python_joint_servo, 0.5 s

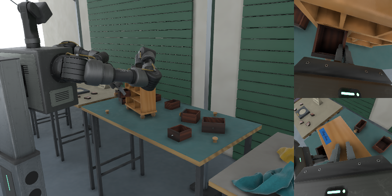R joints 72 24 -50 82 -65 -23 -99, 717 -85 257, 56 54 -62, 70 -72 0, 20. L joints 97 7 -107 86 -55 -18 -38, 641 -5 150, 48 -23 -85, -43 -90 0, 5. Torso joints 783. Base. Camera -574 -1095 574, 78 57 -27, 58 -81 -3
right.servo_j([1.261, 0.419, -0.875, 1.424, -1.128, -0.397, -1.720])
right.gripper.move(0.020)
left.servo_j([1.690, 0.128, -1.865, 1.506, -0.956, -0.312, -0.670])
left.gripper.move(0.005)
torso.move(0.783)
base.move(0.000, 0.000, 0.000)

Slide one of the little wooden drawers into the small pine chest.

right.servo_j([1.259, 0.411, -0.885, 1.399, -1.131, -0.392, -1.731])
left.servo_j([1.676, 0.069, -1.872, 1.332, -0.921, -0.235, -0.770])
left.gripper.move(0.018)
